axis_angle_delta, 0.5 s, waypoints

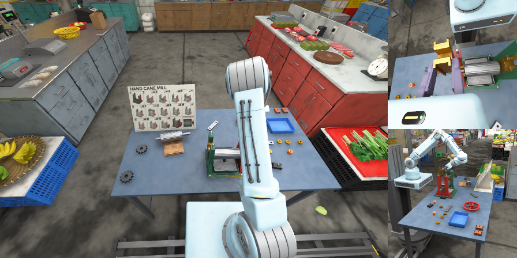R 453 -78 296, -85 -6 -52, -7 100 0, 29. Base. Head 0 49. Camera 17 185 779, 65 0 -76, 0 -100 0

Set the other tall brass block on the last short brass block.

position: 0.1 2.3 -1.8; rotation: -0.12 0.37 -0.92 2.8; gripper: 1.9
base: 0.0 0.0 0.0
